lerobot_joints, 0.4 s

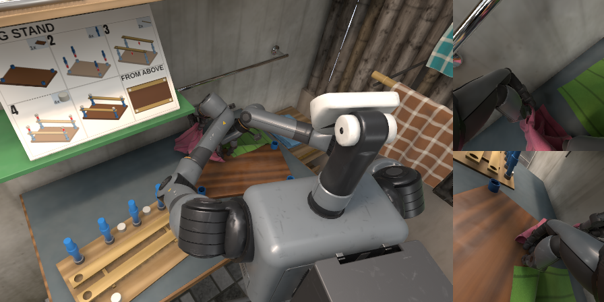R joints 60 26 -60 69 89 -58 -46, 615 35 834, 1 0 -100, 5 100 0, 11, tips 15 33 123, 25 61 125, 6 61 125, -14 60 121. L joints 46 17 -36 73 5 -79 60, 723 124 914, 7 3 -100, -94 -34 -8, 0, tips 8 -31 122, 23 -39 120, 6 -47 125, -13 -48 121. Torso joints 657. Base. Camera -217 283 1730, 67 -20 -71, -23 -97 7
{"right_j1.pos": 59.9, "right_j2.pos": 25.6, "right_j3.pos": -60.3, "right_j4.pos": 68.7, "right_j5.pos": 89.3, "right_j6.pos": -57.8, "right_j7.pos": -45.8, "right_grip.pos": 11, "right_thumb_x.pos": 15.2, "right_thumb_y.pos": 33.5, "right_thumb_z.pos": 123.4, "right_index_x.pos": 24.7, "right_index_y.pos": 60.6, "right_index_z.pos": 124.6, "right_middle_x.pos": 5.6, "right_middle_y.pos": 60.5, "right_middle_z.pos": 124.6, "right_ring_x.pos": -13.7, "right_ring_y.pos": 60.1, "right_ring_z.pos": 121.0, "left_j1.pos": 46.0, "left_j2.pos": 17.4, "left_j3.pos": -35.8, "left_j4.pos": 72.9, "left_j5.pos": 5.0, "left_j6.pos": -79.2, "left_j7.pos": 60.1, "left_grip.pos": 0, "left_thumb_x.pos": 8.0, "left_thumb_y.pos": -31.5, "left_thumb_z.pos": 122.3, "left_index_x.pos": 22.8, "left_index_y.pos": -39.1, "left_index_z.pos": 120.4, "left_middle_x.pos": 5.6, "left_middle_y.pos": -46.9, "left_middle_z.pos": 124.8, "left_ring_x.pos": -12.6, "left_ring_y.pos": -47.8, "left_ring_z.pos": 121.3, "t1.pos": 657.4, "forward.pos": 0.0, "left.pos": 0.0, "turn_left.pos": 0.0}

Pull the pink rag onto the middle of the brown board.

{"right_j1.pos": 59.3, "right_j2.pos": 24.0, "right_j3.pos": -60.7, "right_j4.pos": 66.0, "right_j5.pos": 89.7, "right_j6.pos": -57.4, "right_j7.pos": -47.8, "right_grip.pos": 10, "right_thumb_x.pos": 19.8, "right_thumb_y.pos": 36.2, "right_thumb_z.pos": 123.5, "right_index_x.pos": 24.7, "right_index_y.pos": 64.7, "right_index_z.pos": 126.3, "right_middle_x.pos": 5.6, "right_middle_y.pos": 59.8, "right_middle_z.pos": 124.9, "right_ring_x.pos": -14.1, "right_ring_y.pos": 60.0, "right_ring_z.pos": 121.0, "left_j1.pos": 47.3, "left_j2.pos": 17.0, "left_j3.pos": -35.7, "left_j4.pos": 71.3, "left_j5.pos": 5.2, "left_j6.pos": -78.3, "left_j7.pos": 60.2, "left_grip.pos": 0, "left_thumb_x.pos": 20.2, "left_thumb_y.pos": -60.0, "left_thumb_z.pos": 111.5, "left_index_x.pos": 22.3, "left_index_y.pos": -30.6, "left_index_z.pos": 115.6, "left_middle_x.pos": 5.6, "left_middle_y.pos": -38.4, "left_middle_z.pos": 119.8, "left_ring_x.pos": -12.9, "left_ring_y.pos": -47.7, "left_ring_z.pos": 121.3, "t1.pos": 656.7, "forward.pos": -0.1, "left.pos": 0.0, "turn_left.pos": 0.0}
